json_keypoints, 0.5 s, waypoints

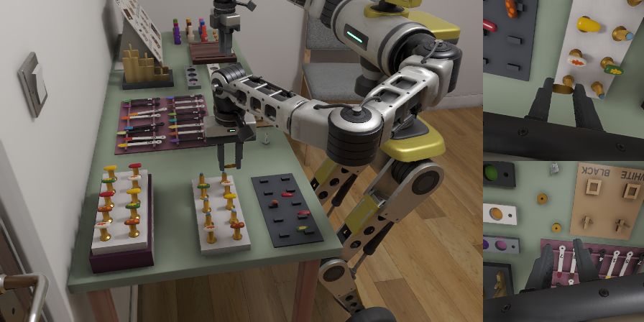R 360 -350 182, 0 0 -100, -26 97 0, 27. L 457 127 84, 0 -2 -100, 100 -6 0, 28. Base. Camera 627 886 636, -21 -79 -57, -97 25 1
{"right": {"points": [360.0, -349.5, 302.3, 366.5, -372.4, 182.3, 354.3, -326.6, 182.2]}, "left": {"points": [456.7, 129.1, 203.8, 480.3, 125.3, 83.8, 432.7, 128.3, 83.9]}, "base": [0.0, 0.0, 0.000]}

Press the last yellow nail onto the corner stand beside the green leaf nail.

{"right": {"points": [358.8, -350.3, 303.2, 366.2, -373.5, 183.4, 354.0, -327.7, 183.1]}, "left": {"points": [523.0, 128.6, 188.4, 532.6, 109.3, 69.9, 512.2, 110.6, 69.8]}, "base": [-0.5, 0.1, 0.000]}
